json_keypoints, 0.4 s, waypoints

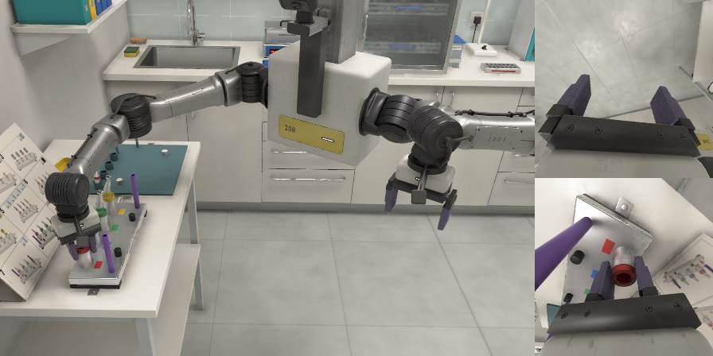R 677 -298 78, 0 0 -100, 94 -33 0, 33. L 399 397 303, 0 0 -100, 0 -100 0, 94. Base. Camera 1210 562 851, -72 -45 -53, -54 84 2
{"right": {"points": [676.9, -298.5, 198.2, 651.5, -289.5, 78.2, 701.9, -307.0, 78.1]}, "left": {"points": [399.0, 397.4, 422.8, 399.0, 340.4, 302.8, 399.0, 454.4, 302.8]}, "base": [0.0, 0.0, 0.000]}

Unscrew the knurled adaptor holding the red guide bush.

{"right": {"points": [677.0, -296.7, 197.8, 667.6, -302.3, 77.8, 685.8, -291.1, 77.8]}, "left": {"points": [398.8, 397.4, 423.0, 398.8, 340.5, 302.9, 398.9, 454.5, 303.0]}, "base": [0.0, -0.1, 0.000]}
